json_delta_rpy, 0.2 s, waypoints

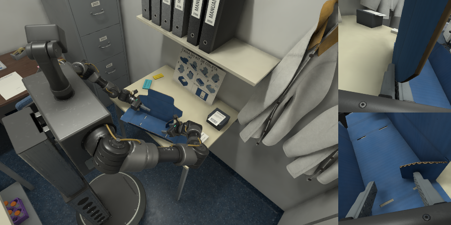R 519 -50 43, -10 73 -67, 99 13 0, 66. L 517 146 65, 40 -90 -20, -91 -40 0, 3. Base. Camera -15 -596 1138, 45 45 -77, 75 -65 5

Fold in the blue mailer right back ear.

{"right": {"position": {"x": 3.4, "y": 26.2, "z": -0.2}, "rotation": {"roll": 0.0, "pitch": 0.1, "yaw": 0.3}}, "left": {"position": {"x": 0.9, "y": 1.0, "z": -2.0}, "rotation": {"roll": 0.2, "pitch": -0.1, "yaw": 0.2}, "grip": 0.00}}
